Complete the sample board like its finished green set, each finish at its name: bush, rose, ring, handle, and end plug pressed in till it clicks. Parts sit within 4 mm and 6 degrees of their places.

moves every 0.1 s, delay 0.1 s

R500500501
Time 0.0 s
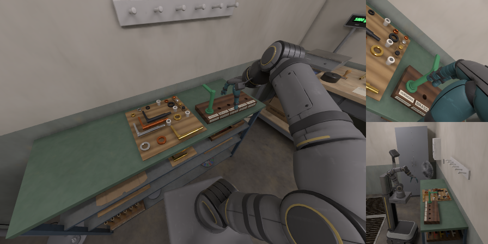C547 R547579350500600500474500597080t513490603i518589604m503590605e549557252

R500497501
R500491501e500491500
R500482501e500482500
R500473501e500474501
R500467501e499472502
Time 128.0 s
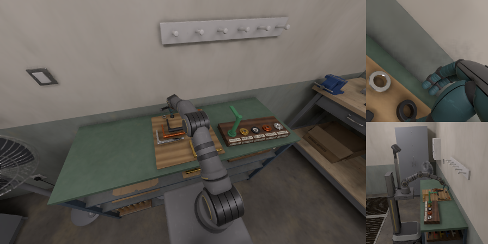C548 R478659418500600500484500599049t513508604i518570606m503570605e512585324

R501500500
R501504500t500506500i500495500m500495500
R502512501
R503519501i500495500m500495500
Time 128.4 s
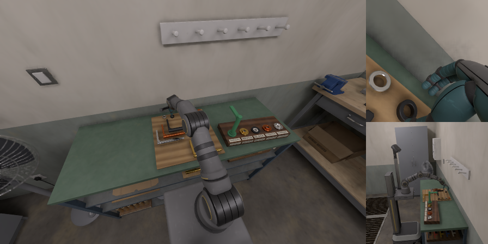C548 R478659419500600500484500599044t513511604i518568606m503568605e511585324

R503521501t500504500i500495500m500495500
R503519500t500504500i500494500m500495500
R501513500i500494500m500495500
R501509500t500504500i500494500m500495500
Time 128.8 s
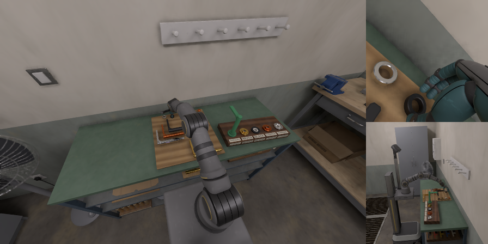C548 R479666419500600500484500599033t513516604i518561606m503562605e511588325

Rt500504500i500494500m500495500
Ri500499500m500495500
Rt500499500m500495500
Rt500504500i499495499m500499500
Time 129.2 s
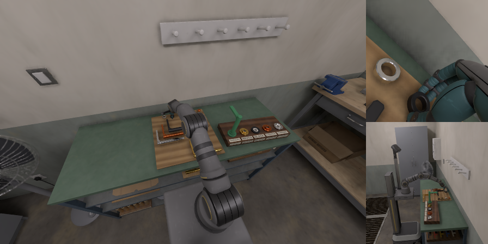C548 R479667419500600500484500599027t513517605i518558606m503557605e511589326

Rt500510498i499491498m500498499
Rt501517496i499487497m500497498
Rt501518495
R501494500i500487496m500495498
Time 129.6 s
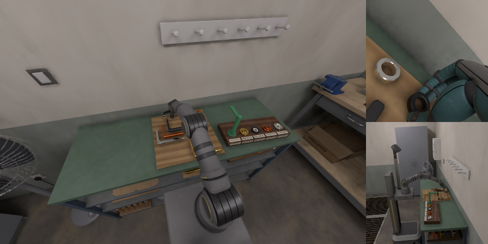C548 R479667419500600500484500599025t513519604i518557606m503556605e511589326

R501483500
R508470500500502500500
R520459500499506500500
R534455500498511500500
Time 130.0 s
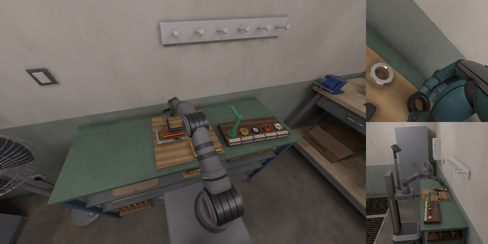C548 R480662419500600500485500599025t513519604i519556606m503556605e512587325

R546456501497515500500
R553459500497518500500
R557461501497519500500
R558462500497519500500e518483492
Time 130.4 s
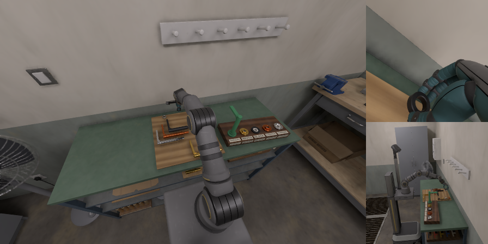C548 R495647419500600498502502600025t512519604i519556606m503556605e516578322

R558463501497519500500e518487494
R558463500497519500500
R558464500498520500500
R559465499497520500500
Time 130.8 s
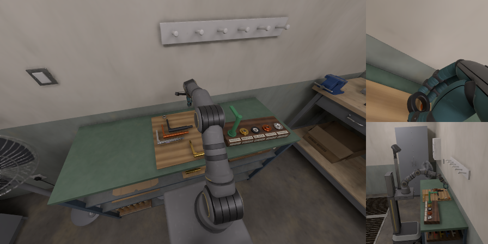C548 R514635419499600495524506597025t512519604i519556606m503556605e521573319

R560467498497520500500
R562470497497519500500
R563473495498518499500t503517496i498487496
R564477493499517499500
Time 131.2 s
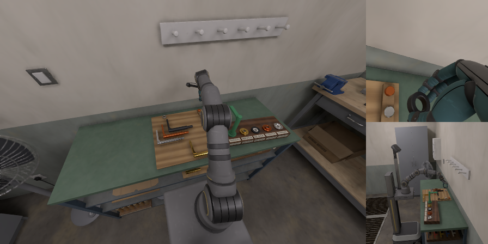C548 R534625418497600492545508589025t512519604i519556606m503556605e526572319

R565480491501514499500
R566484489502511498500
R566488487502510498500
R566492486502509498500
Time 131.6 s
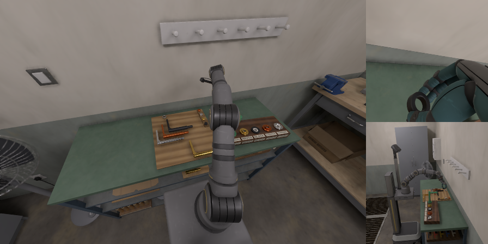C548 R555618415497600494559507581025t514518604i517556606m503555605e532571318

R566495485503509498500
R566497483503509498500
R566501481503510498500
R564507478503509498500
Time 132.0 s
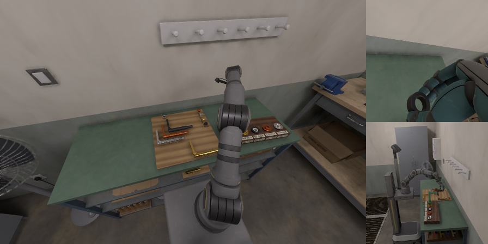C548 R577617410498600497567503574025t514518604i517556606m503555604e539569315

R561513475503509498500t500518495
R557519471502507498500
R553526467501506499500
R547532465
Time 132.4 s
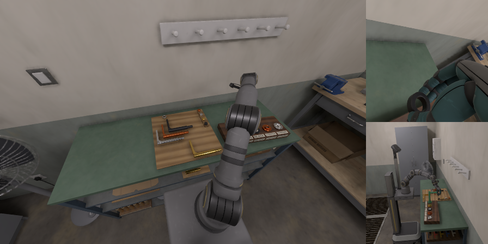C548 R597621402500600500574500568025t513519604i517556606m503555605e544567313

R541537463500503500500
R537541462
R534544461500502500500
R531544463500502500500
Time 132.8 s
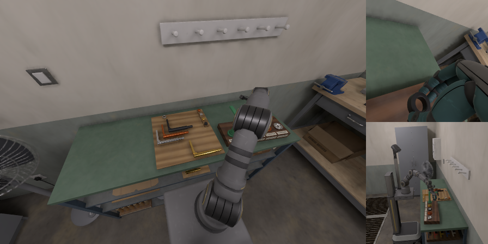C548 R611634390500600500576500565025t513519604i517556606m503555605e549566309

R528543466500503500500
R521540473
R513534483
R506525492
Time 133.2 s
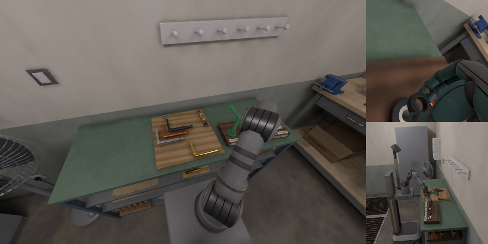C548 R620648379500600500577500563025t513519604i517556606m503555605e554567307

R502514497
hold
hold
hold
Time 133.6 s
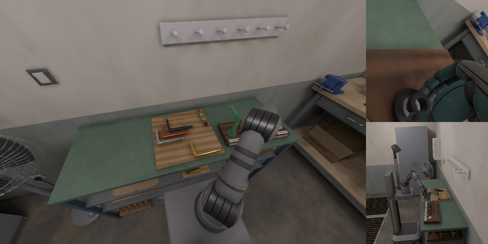C548 R621653377500600500578500563025t513519604i517556606m503555605e556568308

hold
R501502501502500500500
R503504501503500501500
R503506500503500501500
R502506500
R500506500
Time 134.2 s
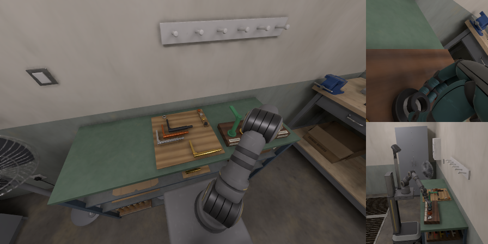C548 R622654378499600502578499563025t513519604i517556606m503555605e557569308

R499505500
hold
hold
hold
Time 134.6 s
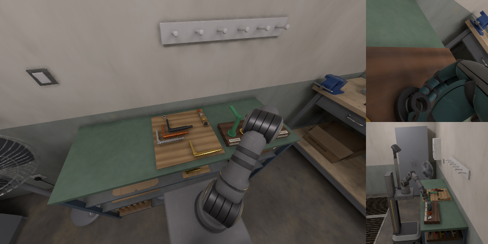C548 R622656378499600503578499563024t513519604i517556606m503556605e558569308

hold
Rt501513497i500490497m501497499
Rt500504499i500497499m500499500
Rt500499500i500501500m500501500
Rt500499500i500501500
Rt500498500i500502500m500502500
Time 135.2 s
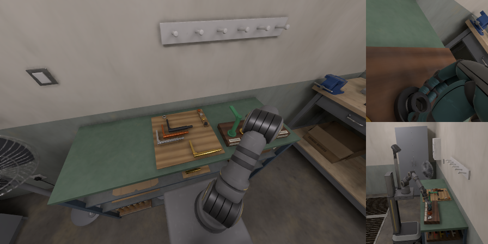C548 R622656378499600503578499563027t512518604i518557606m503557605e558569308

R500498501t500498500i500502500m500502500
R499489501t500494500i500507500m500507500
R498477501t500489500i500513499m500511500
R492466503500498500500t500493500i500510499m500510500
